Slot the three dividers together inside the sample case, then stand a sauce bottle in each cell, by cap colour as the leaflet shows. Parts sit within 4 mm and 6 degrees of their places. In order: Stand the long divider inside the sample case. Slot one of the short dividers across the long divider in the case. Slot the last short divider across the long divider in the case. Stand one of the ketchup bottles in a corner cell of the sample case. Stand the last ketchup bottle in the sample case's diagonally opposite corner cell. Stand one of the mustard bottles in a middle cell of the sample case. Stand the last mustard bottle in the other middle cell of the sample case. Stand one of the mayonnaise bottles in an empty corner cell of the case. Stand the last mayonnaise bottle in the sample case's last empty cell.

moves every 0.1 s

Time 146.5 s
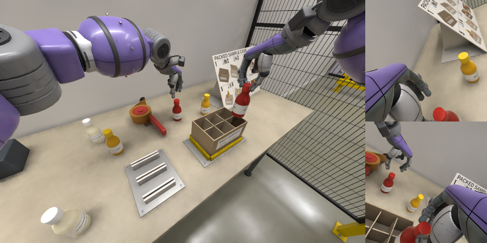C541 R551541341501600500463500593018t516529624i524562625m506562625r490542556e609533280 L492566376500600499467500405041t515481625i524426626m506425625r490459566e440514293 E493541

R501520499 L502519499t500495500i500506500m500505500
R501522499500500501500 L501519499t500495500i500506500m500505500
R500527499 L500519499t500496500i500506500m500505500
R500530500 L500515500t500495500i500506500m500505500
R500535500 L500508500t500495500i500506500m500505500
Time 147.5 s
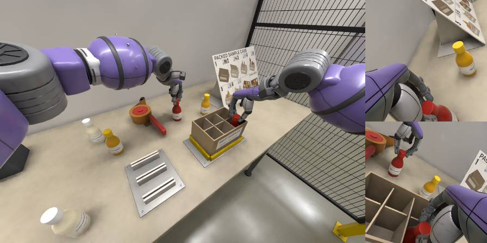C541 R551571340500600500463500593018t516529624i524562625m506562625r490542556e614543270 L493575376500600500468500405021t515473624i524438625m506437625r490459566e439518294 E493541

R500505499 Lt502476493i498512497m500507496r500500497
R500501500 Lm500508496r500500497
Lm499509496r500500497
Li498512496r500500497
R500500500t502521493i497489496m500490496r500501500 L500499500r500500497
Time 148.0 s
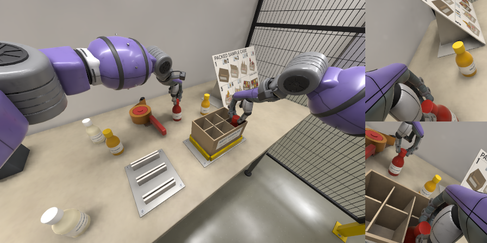C541 R551572340500600500463500593018t516529624i524562625m506562625r490543556e615543270 L493575376500600500468500405019t515471624i524438626m506437625r490459561e439518294 E493541

Rt501507498i499496499m500497499r500501500 L500490500
R500499500t500499500i500501500m500501500r500499500 L500479500r500499497
R500498500t500499500i501501500r500499500 L500468500t503477492i497514495m500510495e502482496
R500496500t500499500i500502500m500502500 L500459500t503478493i497513496m500509496r500499497
R500487499t500499500i500502500m500502500 L500452500t503476491i497514495m500511495r500499498
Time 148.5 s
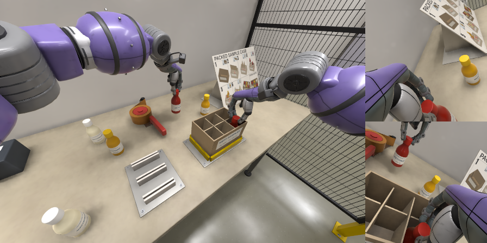C541 R551571340500600500463500593023t516526624i524564625m506565625r490542556e615543270 L493560376500600500468500405018t515471624i524438626m505437625r490458557e440512293 E493541

R501476501t500495500i500506500m500506500r500500502 L502449499t504473490i497516494m500512495
R508468507500502500500t500490500i500511500m500511500r500499505 L510450495501504500500t504472489r500499499
R516466512500504500500i500511500m500511500r500498506 L520457490500509500500i498517494
R517472512500504500500r500498506 L532475483500515500500e514489498
R513481510500503500500r500499505e498492505 L540490475500519500500e507493497
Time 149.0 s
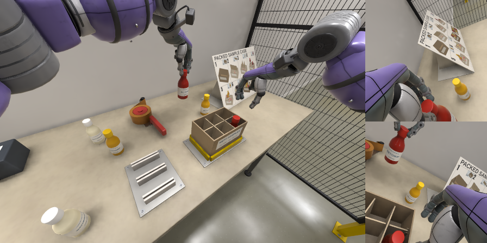C541 R557555345499600500468500595045t515517624i524577625m506577625r490540563e613539273 L503539370500600500453500412017t515470624i526438626m506437625r490457556e446504291 E493541

R507490505 L536498464500519500500
Ri499501500 L528498455500516500500
Rr500500501 L521499452500514500500
L517499452500512499500e481490493
L514500457499510499500e483491492
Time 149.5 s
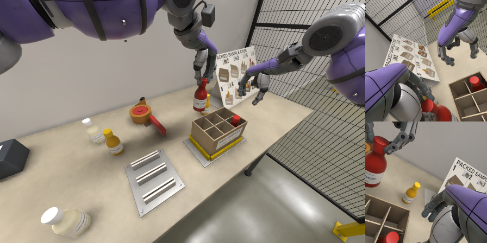C541 R558553346500600500469500595046t515516624i523578625m506577625r490540566e613538274 L517539346500600501430501429017t515470624i526438626m506437625r490457555e438500288 E493541

L511502464499508500500e489495495
L508507476499506500500e493500498
R500500501 L504510488
L501508497499501500500
hold
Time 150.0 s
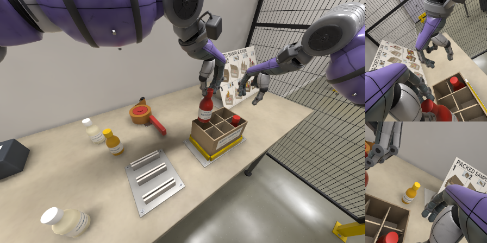C541 R558554346500600500469500595046t515516624i523578625m506577625r490540566e613538274 L520542337500600500425500434017t515470624i526438626m506437625r490457555e435499287 E493541

hold
L500499499
L500501499t505473490i495517493m500513494
L499508500500500499500
L499518500500501498500
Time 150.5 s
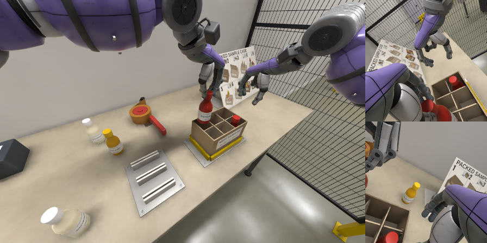C541 R558554346500600500469500595046t515516624i523578625m506577625r490540566e613538274 L520545337501600500425501434018t516470624i524438626m506437625r490457555e434500287 E493541

L500525500
L500530500
L500535500e498512504
L500539500e498514504
L500535500e499514504
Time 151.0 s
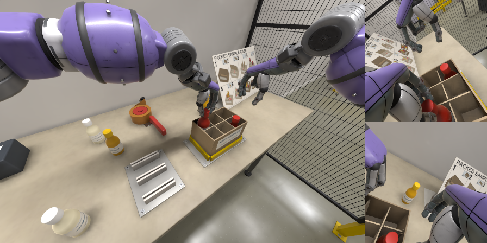C541 R558554346500600500469500595046t515516624i523578625m506577625r490540566e613538274 L520564337502600500424501435018t516471624i524438626m506438625r490457555e432508290 E493541

L500530500e500514504
L500520500e499509502
L500513499e500504501
L500504500
L500501500
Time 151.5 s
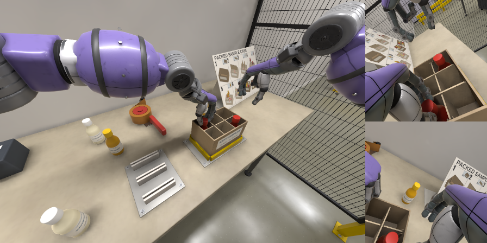C541 R558553346500600500469500595046t515516624i523578625m506577625r490540566e613538274 L520572336502600500424502435018t516471624i524438626m506438625r490457555e433512291 E493541

hold
Lt503472490m500511495
R499500501 Lt502479493i498513495m500509496
R496502510500499499500 Lt501493498i499505499m500503499
R493503521500498499500 L500499500t500501500i500499500m500499500
R488505533500497500500 Lt500501500i499499500m500499500
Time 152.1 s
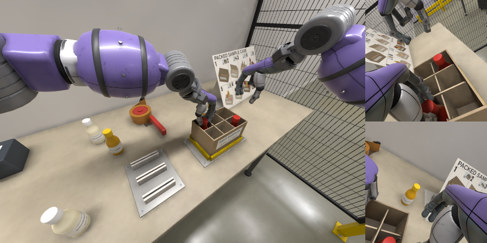C541 R557554350501600500467500594046t515516624i523578625m506577625r490540566e610539278 L520572336502600500424501435020t516472624i525437626m506437625r490457555e433512291 E493541

R484506541500496500500 L500496500t500501500i499498500m500498500
R482508545500495500500 L500486500t500501500i500498500m500498500
R480508545501495500500 L496477501500499500500t500505500i500493500m500494500r500501502
R475510543501495500500 L479479503500495500500t500509500i500489500m500489500r500501505
R471511541501494500500e461495526 L461487505500491500500t500510499i500489499m500489500r500503506
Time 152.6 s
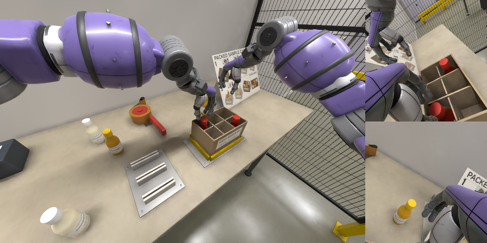C541 R546558374500600499459501591046t515516624i523578625m506577625r490540566e591540294 L516564337502600500426501432034t515478625i524429626m506429625r490458558e429508289 E493541

R468512535501493499500 L450495506500488500500t500507499r500502506
R468512528502493499500 L446499506500487500500t500503500r500501505e466494482
R473511521502495500500 L445501503499487500500r500500504
R481507513501497500500 L445501499499487501500
R491502506501498500500 L446501496500487501500
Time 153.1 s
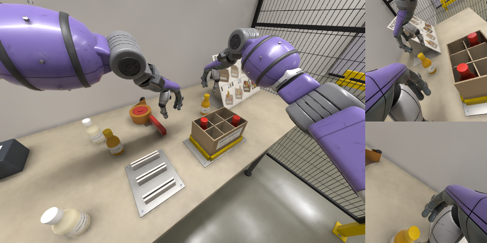C541 R532564387501600499449501586046t515516624i523578625m506577625r490540566e574538303 L487563339502600500445501417047t515484624i524422625m506422625r490460566e410507278 E493541

L445501494500487501500e467501473
R500500500 L445502491499487501500e467500469
L447501488499487501500e470501468
L448501485499487501500
L448501483500488501500
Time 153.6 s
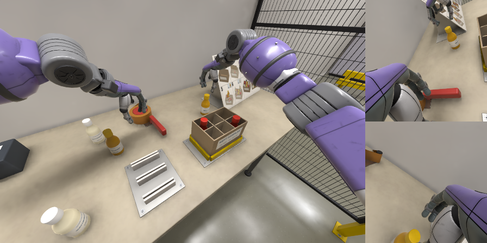C541 R531565388500600500449500586046t515516624i523578625m506577625r490540566e573538304 L460564335501600500465501406047t515484624i524422625m506422625r490460566e392509261 E493541

L451501481500489501500
R500500500 L456501481499490500500
L465501485499492500500e485507471
L476501490499494501500
L488500495
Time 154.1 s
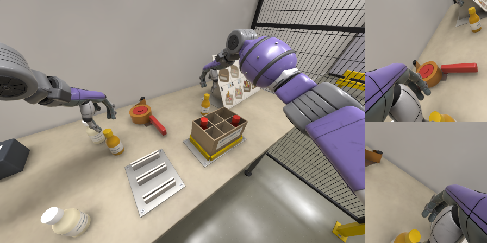C541 R531564388500600500449500586046t515516624i523578625m506577625r490540566e573538304 L436564325500600500484500401047t515484624i524422625m506422625r490460566e381514244 E493541

hold
hold
hold
R500511500t500505500i500495500m500495500 L500511501t500495500i500505500m500504500
R500522500 L500522501
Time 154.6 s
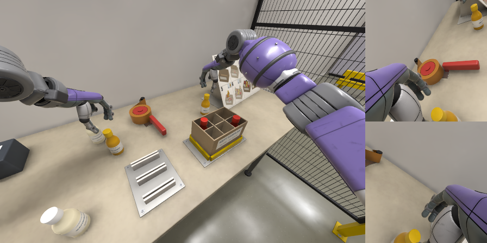C541 R531566388500600500449500586044t516517624i523577625m506576625r490540566e573539304 L435566325500600500484500401045t515483624i524423625m506423625r490460566e381515244 E493541

R500525500t499505500i500495500m500495500 L500525501t500495500m500504500
R500521501t499504500i500495500m500495500 L500521501t500496500i500504500m500504500
R500513500t500504500i500495500m500495500 L500512500t500496500i500504500m500504500
Rt500504500i500495500m500495500 Lt500496500i500504500m500504500
Rt500504500i500495500m500495500 Lt499496500i500504500m500504500
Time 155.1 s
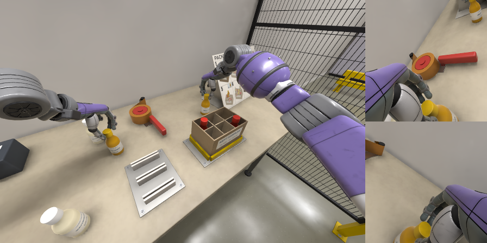C541 R531575388500600500449500586029t515524624i523568625m506568625r490540566e574544303 L435575325500600500484500401031t516476624i524431625m506430625r490460566e381518245 E493541

Rt500504500i500495500m500495500 Lt499496500i500504500m500504500
Rt500504500i500495500m500495500 Lt500496500i500504500m500504500
Rt500505500i500495500m500495500 Lt500495500i500504500m500504500
Rt500505499i500498499m500498499 Lt500500499i500504500m500504500
Rt501516495i499494497m500494496r500501498 Li499500500m500505500
